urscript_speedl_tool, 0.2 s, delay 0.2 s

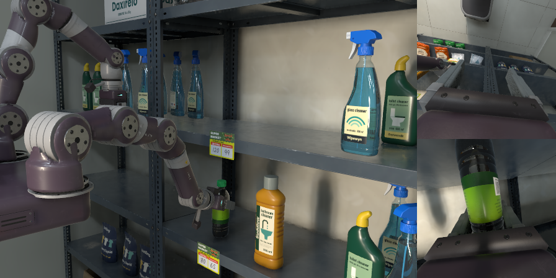R 59 460 1406, 50 36 79, -85 0 53, 58. L -313 174 1325, 0 100 0, -67 0 74, 94. Camera 578, 0 16 99, 100 -1 0

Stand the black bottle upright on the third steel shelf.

speedl(in_tool([0.022, -0.001, 0.007, 0.00, 0.00, 0.00]), a=5) # right
rq_move(122) # right
speedl(in_tool([0.002, 0.001, -0.001, 0.00, 0.00, 0.00]), a=5) # left
rq_move(0) # left
